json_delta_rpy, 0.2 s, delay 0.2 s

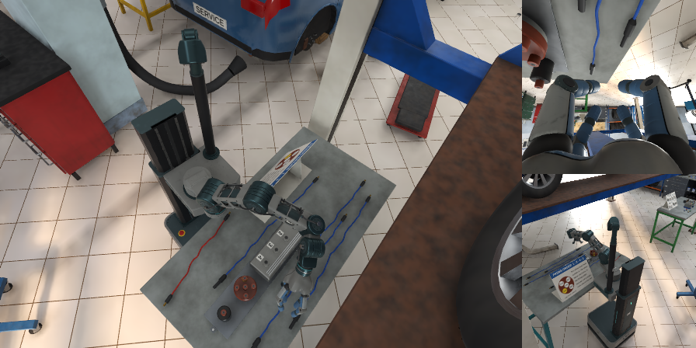R 743 -62 182, 31 -61 -73, 84 -19 51, 48, tips 0 -34 157, 34 0 158, 0 34 157, -34 0 157. Base. Camera 735 -269 1363, -36 37 -86, 67 74 4

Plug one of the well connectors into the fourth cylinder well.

{"arm": {"position": {"x": 15.7, "y": 9.9, "z": -37.8}, "rotation": {"roll": -1.7, "pitch": 0.4, "yaw": 0.5}}}
